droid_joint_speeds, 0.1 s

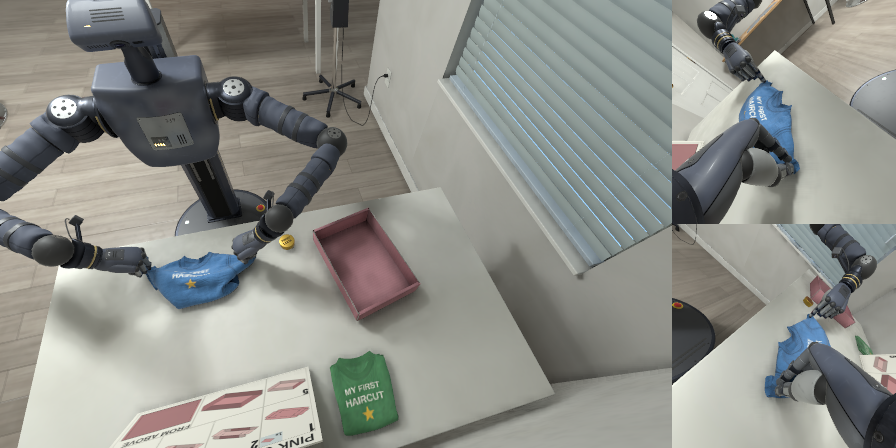R joints 71 54 -75 108 105 -63 -46, 461 -137 816, 3 4 -100, -4 100 4, 0, tips 13 42 126, 17 54 126, 7 46 63, -10 43 56, -22 42 51. L joints 75 54 -80 100 112 -65 -55, 487 167 810, 1 -3 -100, 5 100 -3, 0, tips 14 -39 125, 17 -52 126, 6 -45 63, -10 -43 56, -22 -42 51. Torso joints 557. Base. Camera 955 269 1677, -50 18 -85, 27 96 5

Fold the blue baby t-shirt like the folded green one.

[-0.09, -0.02, 0.01, -0.19, 0.19, -0.18, -0.40, 1.00, 0.000, 0.000, 0.000, 0.000, 0.000, 0.000, 0.000, 0.000, 0.000, 0.000, 0.000, 0.000, 0.000, 0.000, 0.000, -0.07, 0.01, -0.01, 0.04, -0.01, 0.02, -0.08, 1.00, 0.000, 0.000, 0.000, 0.000, 0.000, 0.000, 0.000, 0.000, 0.000, 0.000, 0.000, 0.000, 0.000, 0.000, 0.000, 0.000, 0.000, 0.000, 0.00]
